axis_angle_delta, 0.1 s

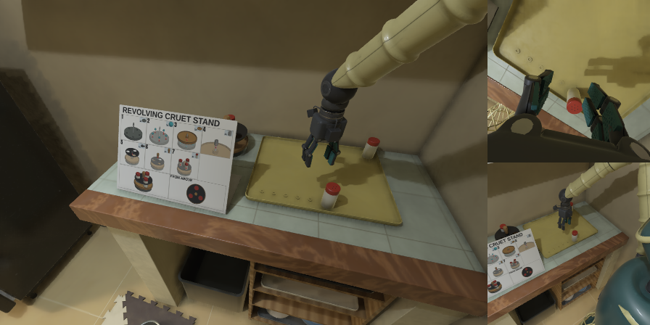R 655 -315 156, 1 1 -100, 1 -100 -1, 64. Base. Camera 135 -11 595, 76 -10 -64, -12 -99 0

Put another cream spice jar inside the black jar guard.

position: -4.0 -2.1 -1.3; rotation: 0.06 0.32 0.95 1.6
base: 0.0 0.0 0.0
